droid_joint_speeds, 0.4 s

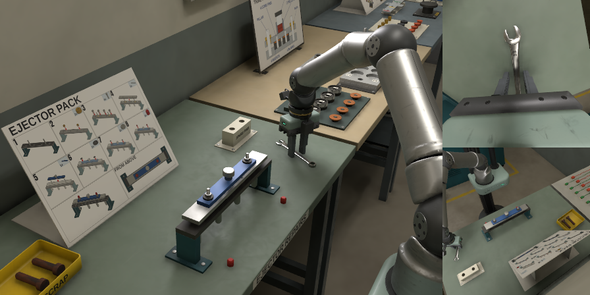R joints 51 51 15 79 -15 52 -5, 499 -415 13, 0 0 -100, -46 -89 0, 30. Torso joints 515. Camera 11 841 795, 44 -74 -50, -86 -52 1

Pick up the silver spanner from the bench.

[0.00, 0.00, 0.00, 0.00, 0.00, 0.00, 0.00, 1.00, 0.000]
